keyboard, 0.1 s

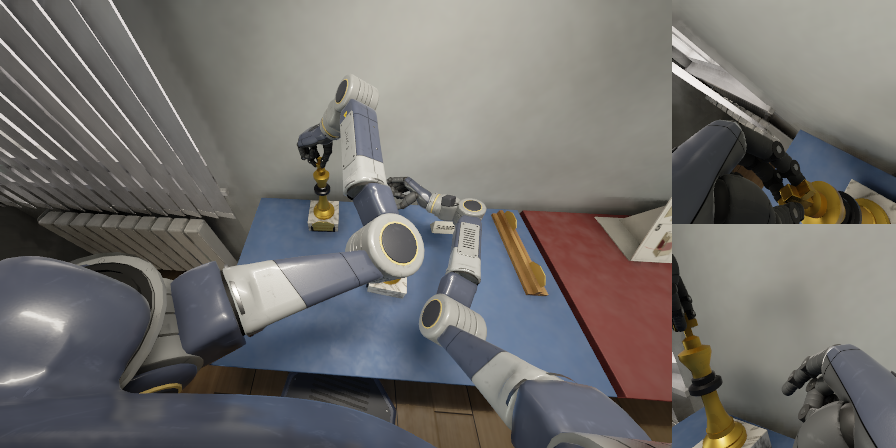R 149 515 483, -87 50 6, -15 -38 91, 39, tips 15 9 124, 15 84 125, 7 43 74, -10 40 66, -21 39 60. L -50 414 526, 0 100 0, 85 0 -52, 5, tips 16 -35 124, 28 -56 125, 7 -54 125, -10 -40 62, -20 -39 56. Base. Head 16 54. Camera 1474, 0 81 59, 100 0 0

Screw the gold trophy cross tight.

R> x1 L> w1 e8 x5 little 0 0 -1
